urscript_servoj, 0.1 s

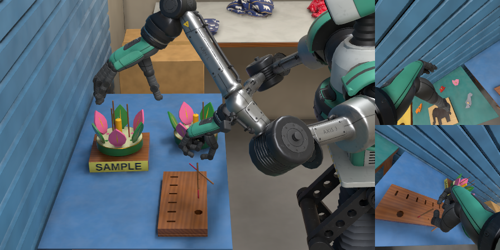R joints 50 37 -70 125 15 -101 85, 423 -76 958, 8 -3 -100, 96 -26 8, 7, tips 17 31 106, 18 63 108, 6 43 74, -10 40 66, -21 39 60. L joints 91 41 -44 86 59 -104 30, 556 247 1306, 1 0 -100, -100 0 -1, 96, tips 15 12 123, 21 -106 124, 4 -106 125, -13 -107 122, -28 -104 102. Torso joints 335. Base. Camera 396 1381 1831, 3 -88 -47, -100 -3 -1
servoj([0.8712, 0.6380, -1.2303, 2.1732, 0.2613, -1.7650, 1.4798]) # right
rq_move(236) # right
set_thumb([0.017, 0.031, 0.106]) # right
set_index([0.018, 0.063, 0.108]) # right
set_middle([0.006, 0.043, 0.074]) # right
set_ring([-0.010, 0.040, 0.066]) # right
set_little([-0.021, 0.039, 0.060]) # right
servoj([1.5827, 0.7172, -0.7618, 1.5080, 1.0379, -1.8163, 0.5150]) # left
rq_move(0) # left
set_thumb([0.015, 0.012, 0.123]) # left
set_index([0.021, -0.106, 0.124]) # left
set_middle([0.004, -0.106, 0.125]) # left
set_ring([-0.013, -0.107, 0.122]) # left
set_little([-0.028, -0.104, 0.102]) # left
set_torso([0.335])
set_base([0.000, 0.000, 0.0000])

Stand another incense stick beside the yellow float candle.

servoj([0.8626, 0.6394, -1.2384, 2.1676, 0.2502, -1.7514, 1.4815]) # right
set_little([-0.021, 0.039, 0.059]) # right
servoj([1.5817, 0.7182, -0.7610, 1.5075, 1.0388, -1.8153, 0.5142]) # left
